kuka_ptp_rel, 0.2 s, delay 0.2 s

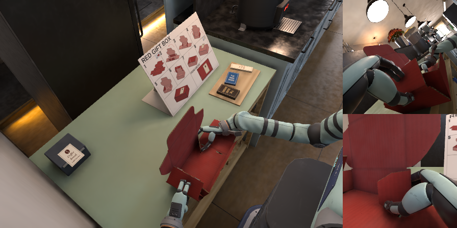R joints 17 13 -17 91 85 -40 1, 499 -23 13, 6 86 -51, 93 14 34, 30, tips 21 20 104, 18 65 105, 4 60 105. L joints 6 24 7 108 125 -82 -38, 414 178 80, 18 -71 -68, -37 60 -71, 36, tips 12 -14 105, 18 -63 105, 4 -63 105. Torso joints 221. Base. Camera 237 406 853, 42 -47 -78, -80 -60 -7

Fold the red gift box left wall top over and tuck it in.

R: PTP_REL {A1 -0.01, A2 0.01, A3 -0.01, A4 0.05, A5 -0.04, A6 0.00, A7 0.04}
R: GRIP(30.4)
L: GRIP(34.6)
